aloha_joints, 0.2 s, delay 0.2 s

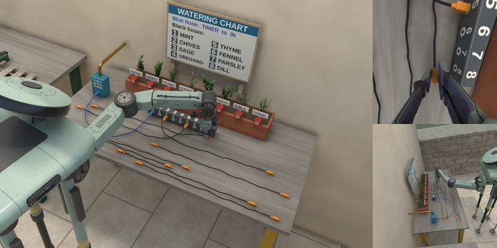R joints -7 102 88 70 -90 -93 13, 815 -285 66, 17 4 -98, 95 25 18, 13. Torso joints 591. Base. Camera -378 -838 1320, 64 36 -67, 54 -84 6
[-0.124, 1.775, 1.532, 1.215, -1.575, -1.632, 0.230, 0.11, 0.591, 0.000, 0.000, 0.000]

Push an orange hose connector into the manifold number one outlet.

[-0.266, 1.809, 1.509, 1.333, -1.643, -1.689, -0.042, 0.00, 0.590, 0.000, 0.000, 0.000]
